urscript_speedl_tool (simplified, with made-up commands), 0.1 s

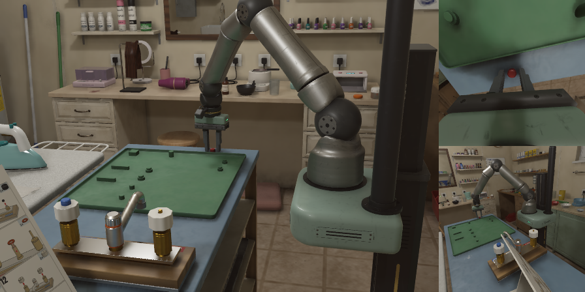R -37 523 1543, 0 100 0, -94 0 35, 32. Base. Camera 538, -1 32 95, 100 3 0

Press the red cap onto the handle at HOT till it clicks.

speedl(in_tool([0.000, 0.000, 0.000, 0.00, 0.00, 0.00]), a=5)
rq_move(181)
set_base([0.000, 0.000, 0.00])
